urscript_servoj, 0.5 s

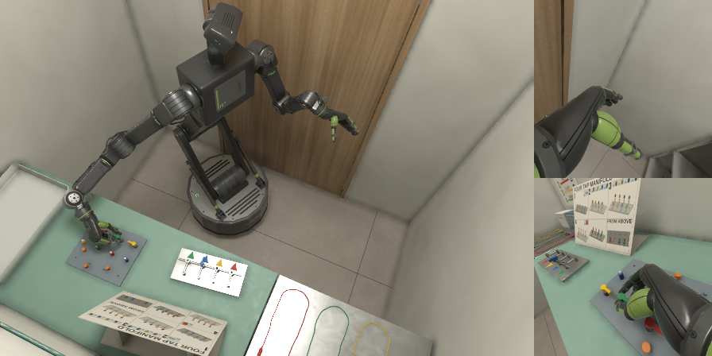R joints -35 45 72 62 101 -76 -15, 201 -691 54, 48 55 -68, 75 -66 0, 2, tips 15 34 124, 16 60 125, 7 44 69, -9 40 60, -21 39 55. L joints 15 13 -3 130 -13 -87 98, 521 278 184, 82 -30 -49, -29 -95 9, 96, tips 15 12 123, 21 -106 124, 4 -106 125, -13 -107 122, -28 -104 102. Torso joints 470. Base. Camera 1002 -687 1542, -35 36 -86, 68 73 3
servoj([-0.6065, 0.7923, 1.2610, 1.0800, 1.7614, -1.3324, -0.2700]) # right
rq_move(249) # right
set_thumb([0.015, 0.034, 0.124]) # right
set_index([0.016, 0.060, 0.125]) # right
set_middle([0.007, 0.044, 0.069]) # right
set_ring([-0.009, 0.040, 0.060]) # right
set_little([-0.021, 0.039, 0.055]) # right
servoj([0.2614, 0.2203, -0.0459, 2.2743, -0.2206, -1.5137, 1.7084]) # left
rq_move(0) # left
set_thumb([0.015, 0.012, 0.123]) # left
set_index([0.021, -0.106, 0.124]) # left
set_middle([0.004, -0.106, 0.125]) # left
set_ring([-0.013, -0.107, 0.122]) # left
set_little([-0.028, -0.104, 0.102]) # left
set_torso([0.470])
set_base([0.000, 0.000, 0.0000])

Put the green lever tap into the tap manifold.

servoj([-0.6233, 0.8000, 1.2830, 1.1053, 1.7623, -1.3432, -0.2384]) # right
rq_move(255) # right
set_thumb([0.016, 0.042, 0.122]) # right
set_index([0.017, 0.053, 0.123]) # right
set_middle([0.007, 0.045, 0.064]) # right
set_ring([-0.010, 0.042, 0.057]) # right
set_little([-0.021, 0.040, 0.052]) # right
set_base([0.000, 0.000, 0.0002])
